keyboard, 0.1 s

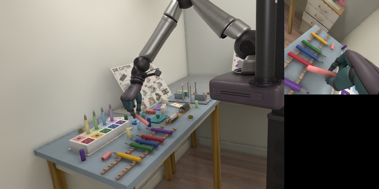R -65 317 902, 1 100 -2, -58 -1 -81, 4, tips 15 33 124, 16 59 125, 7 44 63, -9 41 57, -22 42 51. Base. Camera 420, -3 25 97, 99 11 0

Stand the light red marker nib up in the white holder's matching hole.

> a16 r4 s6 i2 j3 x4
